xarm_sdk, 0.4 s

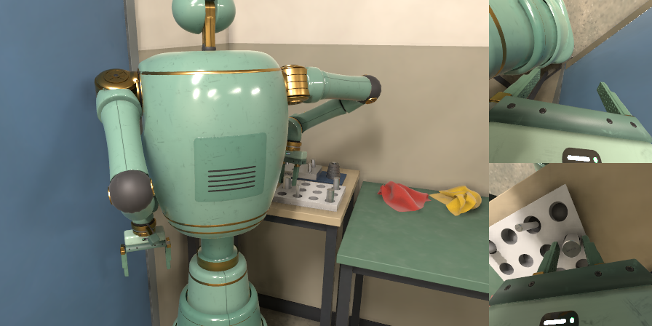R 263 -340 899, -13 15 -98, 78 62 -1, 44. L 33 205 775, 0 0 -100, 0 100 0, 110. Base. Camera -1053 256 1448, 90 -29 -31, -31 -95 0
right.set_servo_cartesian([263.1, -339.7, 899.2, -179.7, -11.5, 128.5])
right.set_gripper_position(339)
left.set_servo_cartesian([33.3, 205.4, 774.6, -180.0, -0.2, 179.9])
left.set_gripper_position(850)
base.move(0.0, 0.0, 0.0)

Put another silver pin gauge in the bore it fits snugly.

right.set_servo_cartesian([262.5, -339.2, 899.3, -179.7, -11.5, 128.6])
right.set_gripper_position(30)
left.set_servo_cartesian([33.4, 205.4, 774.5, -180.0, -0.2, 179.9])
